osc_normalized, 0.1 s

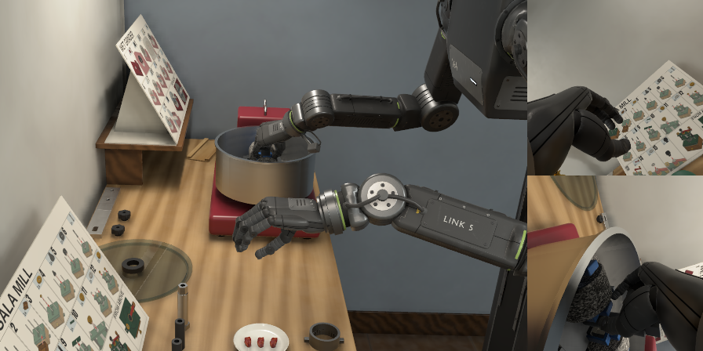R 460 -354 178, 7 -56 -83, 100 10 2, 17, tips 12 19 105, 12 60 105, 5 37 62, -8 34 55, -18 33 50. L 501 310 303, 57 0 -82, -82 0 -57, 22, tips 12 -22 104, 18 -57 106, 3 -57 106, -11 -58 102, -23 -59 92. Base. Camera 520 1165 795, -3 -91 -40, -100 2 5

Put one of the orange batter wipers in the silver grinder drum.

[-0.001, 0.001, 0.048, 0.000, 0.000, 0.000, 0.60, 0.000, 0.000, 0.000, 0.000, 0.000, 0.000, 0.000, 0.000, 0.000, 0.000, 0.000, 0.000, 0.000, 0.000, 0.000, 0.000, 0.000, 0.000, 0.000, 0.000, 0.000, 0.44, 0.000, 0.000, 0.000, 0.000, 0.000, 0.000, 0.000, 0.000, 0.000, 0.000, 0.000, 0.000, 0.000, 0.000, 0.000, 0.000, 0.000, 0.000]
